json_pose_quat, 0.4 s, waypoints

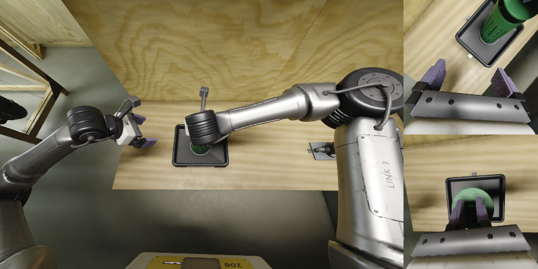R 456 15 275, 51 7 -86, 13 -99 0, 23. L 427 212 268, 31 -48 -82, -83 -55 1, 94. Base. Head 2 66. Camera 219 2 713, 41 1 -91, 3 -100 0
{"right": {"position": [0.456, 0.015, 0.275], "rotation": [0.016, -0.961, -0.065, -0.267], "gripper": 0.023}, "left": {"position": [0.427, 0.212, 0.268], "rotation": [0.144, 0.842, -0.450, 0.261], "gripper": 0.094}, "base": [0.000, 0.000, 0.000], "head": [0.027, 1.151]}

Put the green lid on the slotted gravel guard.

{"right": {"position": [0.456, 0.014, 0.257], "rotation": [0.020, -0.961, -0.064, -0.267], "gripper": 0.018}, "left": {"position": [0.426, 0.212, 0.268], "rotation": [0.144, 0.842, -0.449, 0.261]}}
